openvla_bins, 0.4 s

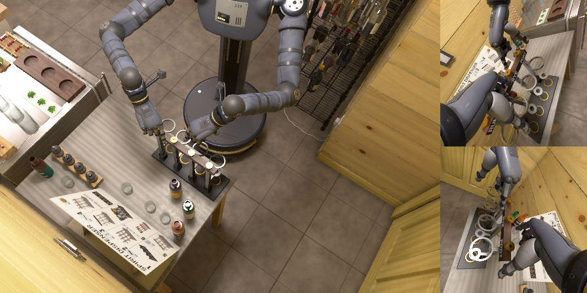R -231 -64 1313, -4 42 91, 52 78 -34, 72, tips 15 -12 123, 15 106 124, 6 43 74, -10 40 66, -21 39 60. L -72 -39 1308, -5 42 91, 97 -19 14, 70, tips 15 12 123, 15 -102 125, 6 -44 74, -10 -40 66, -21 -39 60. Base. Camera 1463, 4 -42 -91

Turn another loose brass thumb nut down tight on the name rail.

129 127 128 128 128 128 191 128 128 128 128 128 128 128 128 128 128 128 128 128 128 128 128 128 128 128 128 128 187 128 128 128 128 128 128 128 128 128 128 128 128 128 128 128 128 128 128
